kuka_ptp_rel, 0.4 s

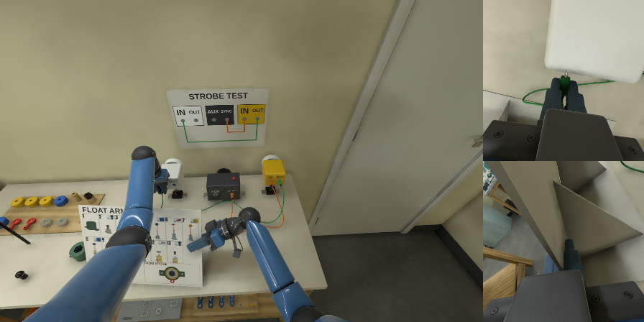R joints -22 14 86 63 -84 -43, 452 148 148, -16 89 -43, 86 -9 -50, 7. L joints 9 46 56 1 -94 -9, 707 308 150, 14 0 -99, 0 -100 0, 12. Torso joints 698. Base. Camera 114 -4 841, 74 -4 -67, -5 -100 0

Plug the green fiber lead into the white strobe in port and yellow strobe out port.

R: PTP_REL {A1 0.01, A2 0.03, A3 -0.07, A4 0.01, A5 0.00, A6 -0.03}
R: GRIP(0.4)
L: PTP_REL {A1 -0.09, A2 1.96, A3 -3.91, A4 -0.02, A5 1.94, A6 0.05}
L: GRIP(0.0)
